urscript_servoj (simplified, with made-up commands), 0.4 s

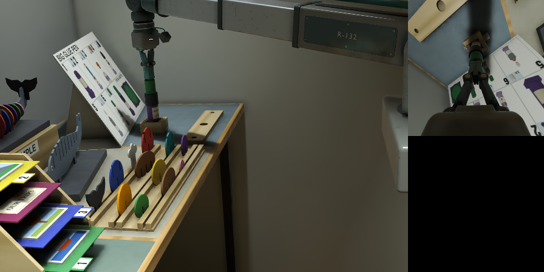R joints 31 95 213 213 0 -95 -1, 808 -453 183, 0 0 -100, 50 87 0, 0. Torso joints 681. Base. Camera 259 1172 540, 22 -92 -32, -98 -21 -7
servoj([0.5385, 1.6664, 0.213, 0.213, -0.0007, -1.6666, -0.0142])
rq_move(255)
set_torso([0.681])
set_base([0.000, 0.000, 0.0000])

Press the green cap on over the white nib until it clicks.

servoj([0.5386, 1.6843, 0.214, 0.214, 0.0000, -1.6854, -0.0142])
